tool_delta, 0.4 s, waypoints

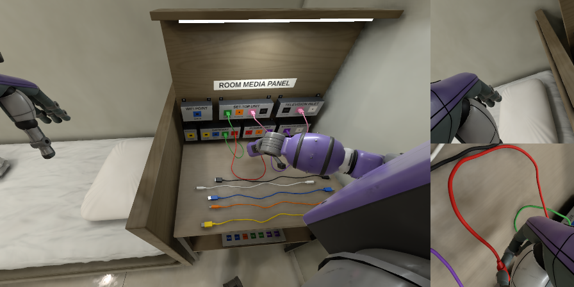R 224 516 465, 56 52 64, -78 58 21, 2, tips 17 34 106, 18 56 108, 6 45 62, -10 43 55. L -321 190 217, 0 100 0, 45 0 -89, 96, tips 15 12 123, 21 -106 124, 4 -106 125, -13 -107 122. Base. Head -27 46. Camera 1377, 0 72 70, 100 0 0

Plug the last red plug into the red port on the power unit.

R447536513491491469498t501511494i502489494m500500500r500499501 L500499499500500500500 B500500500
